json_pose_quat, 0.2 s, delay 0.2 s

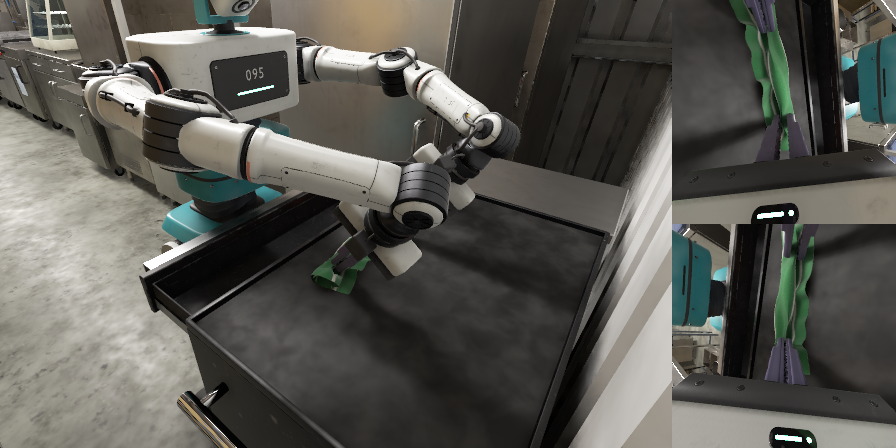R 470 -124 983, -60 21 -78, 79 0 -61, 2. L 465 42 985, -60 -17 -78, -79 0 61, 12. Base. Camera 780 -538 1382, -52 67 -53, 79 61 0
{"right": {"position": [0.470, -0.124, 0.983], "rotation": [0.296, -0.691, -0.640, 0.158], "gripper": 0.002}, "left": {"position": [0.465, 0.042, 0.985], "rotation": [0.286, 0.685, -0.648, -0.170], "gripper": 0.012}, "base": [0.000, 0.000, 0.000]}

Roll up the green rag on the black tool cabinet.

{"right": {"position": [0.482, -0.125, 0.990], "rotation": [0.251, -0.700, -0.659, 0.112], "gripper": 0.023}, "left": {"position": [0.476, 0.041, 0.992], "rotation": [0.241, 0.695, -0.666, -0.124], "gripper": 0.018}}
